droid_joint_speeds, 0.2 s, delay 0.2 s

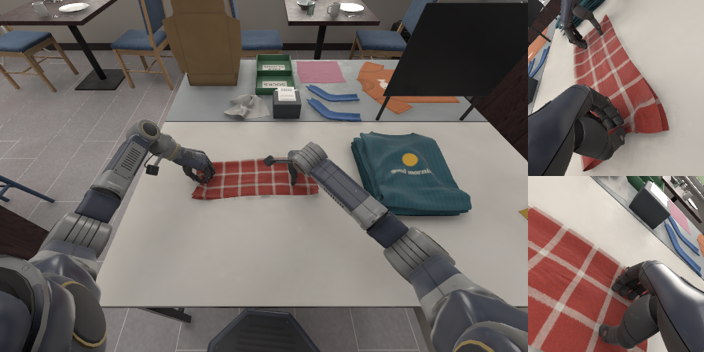R joints 16 46 -64 72 16 -66 42, 601 -50 816, 1 0 -100, 100 8 1, 53, tips 15 13 124, 21 80 125, 4 81 125, -13 81 122, -28 83 109. L joints 44 54 -58 53 80 -83 -82, 550 265 814, 0 0 -100, -20 98 0, 4, tips 17 -42 120, 21 -59 123, 4 -63 124, -13 -62 122, -28 -63 110. Torso joints 576. Base. Head 5 52. Camera 108 8 1431, 61 5 -79, 9 -100 0

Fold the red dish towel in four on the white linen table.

[0.00, 0.00, 0.00, 0.00, 0.00, 0.00, 0.00, 0.45, 0.000, 0.000, 0.000, 0.000, 0.000, 0.000, 0.000, 0.000, 0.000, 0.000, 0.000, 0.000, 0.000, 0.000, 0.000, 0.00, 0.00, 0.00, 0.00, 0.00, 0.00, 0.00, 0.99, 0.000, -0.009, -0.003, 0.001, 0.005, -0.004, 0.000, 0.007, -0.004, 0.000, 0.007, 0.000, 0.005, 0.018, 0.000, 0.000, 0.000, 0.000, 0.00, 0.00, 0.00]
